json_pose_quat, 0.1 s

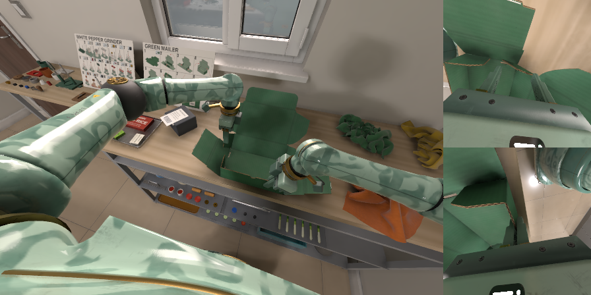R 400 -64 56, 0 35 -94, -100 1 0, 3. L 552 125 97, 0 -1 -100, 100 -1 0, 62. Base. Head 17 52. Camera 123 22 563, 59 18 -78, 29 -96 0
{"right": {"position": [0.400, -0.064, 0.056], "rotation": [0.125, -0.692, 0.700, 0.124], "gripper": 0.003}, "left": {"position": [0.552, 0.125, 0.097], "rotation": [0.002, 0.710, 0.704, -0.002], "gripper": 0.062}, "base": [0.000, 0.000, 0.000], "head": [0.299, 0.899]}

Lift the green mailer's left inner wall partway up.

{"right": {"position": [0.400, -0.063, 0.056], "rotation": [0.125, -0.692, 0.700, 0.125], "gripper": 0.000}, "left": {"position": [0.553, 0.125, 0.094], "rotation": [0.003, 0.710, 0.704, -0.001]}, "head": [0.296, 0.899]}
